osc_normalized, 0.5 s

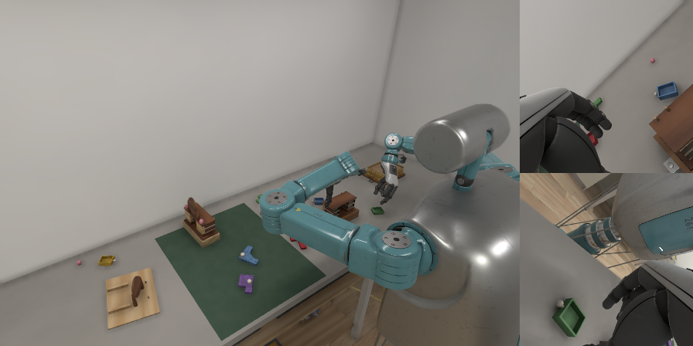R 465 -279 69, 20 32 -92, -85 52 0, 33, tips 15 14 124, 15 80 125, 6 43 74. L 518 12 148, 2 -2 -100, -100 5 -2, 63, tips 15 -8 124, 21 -86 126, 4 -86 126. Base. Camera -165 763 844, 70 -50 -51, -58 -82 1

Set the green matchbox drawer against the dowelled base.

[-0.004, 0.007, -0.010, 0.007, -0.011, 0.036, 0.30, 0.000, 0.000, 0.000, 0.000, 0.000, 0.000, 0.000, 0.000, 0.000, 0.000, 0.000, 0.000, 0.000, 0.000, 0.000, -0.33, 0.000, 0.000, 0.000, 0.000, 0.000, 0.000, 0.000, 0.000, 0.000, 0.000, 0.000, 0.000]
